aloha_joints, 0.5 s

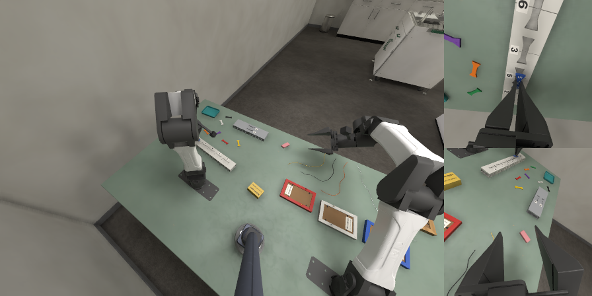R joints 16 47 58 72 32 56, 449 -22 147, -20 83 -53, 70 50 52, 58. L joints -43 -9 129 49 99 42, 231 458 45, 3 24 -97, -100 7 -1, 7. Camera -101 44 637, 48 36 -80, 60 -80 0
[-0.758, -0.159, 2.258, 0.857, 1.723, 0.727, 0.09, 0.272, 0.820, 1.005, 1.256, 0.556, 0.984, 0.77]

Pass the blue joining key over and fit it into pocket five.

[-0.742, -0.157, 2.280, 0.830, 1.741, 0.739, 0.00, 0.271, 0.820, 1.005, 1.256, 0.556, 0.984, 0.77]
